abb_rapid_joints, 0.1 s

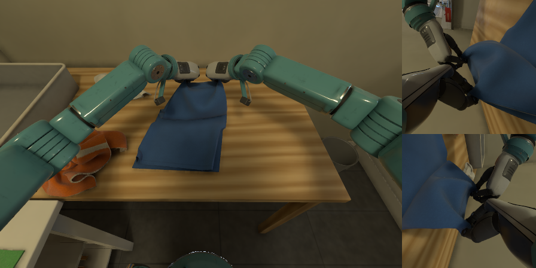R joints 80 23 -75 76 46 -40 -23, 702 -66 144, 65 -17 -74, 32 95 7, 0, tips 14 37 124, 22 51 126, 2 49 126. L joints 68 16 -54 75 40 -49 -38, 702 53 144, 66 15 -74, -30 95 -7, 1, tips 14 -33 125, 22 -49 125, 8 -49 126. Torso joints 262. Base. Head 0 53. Camera 162 0 528, 61 0 -79, 0 -100 0
T_ROB_R: MoveAbsJ [79.8,23.3,-75.0,76.4,45.7,-39.7,-22.7], vmax, fine, tool0;
T_ROB_R: g_MoveTo 0.0;
T_ROB_R: Set_thumb [13.6,37.4,124.0];
T_ROB_R: Set_index [21.8,51.0,125.9];
T_ROB_R: Set_middle [2.3,48.6,125.6];
T_ROB_L: MoveAbsJ [68.2,16.1,-53.9,74.9,40.0,-48.7,-38.2], vmax, fine, tool0;
T_ROB_L: g_MoveTo 1.1;
T_ROB_L: Set_thumb [14.4,-32.7,124.6];
T_ROB_L: Set_index [21.9,-48.6,125.1];
T_ROB_L: Set_middle [8.2,-49.1,125.8];
Set_torso [262.0];
Set_base [0.0,0.0,0.0];
Set_head [-0.1,52.6];

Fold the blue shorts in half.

T_ROB_R: MoveAbsJ [76.4,27.0,-74.5,86.0,38.8,-42.6,-16.8], vmax, fine, tool0;
T_ROB_R: Set_thumb [18.1,66.5,111.0];
T_ROB_R: Set_index [17.9,28.2,114.7];
T_ROB_R: Set_middle [5.1,38.5,119.3];
T_ROB_L: MoveAbsJ [63.8,19.3,-54.1,84.5,35.0,-51.1,-33.3], vmax, fine, tool0;
T_ROB_L: g_MoveTo 0.0;
T_ROB_L: Set_thumb [18.3,-63.1,111.7];
T_ROB_L: Set_index [18.1,-28.9,114.8];
T_ROB_L: Set_middle [4.7,-38.0,119.6];
Set_base [0.1,0.0,0.0];
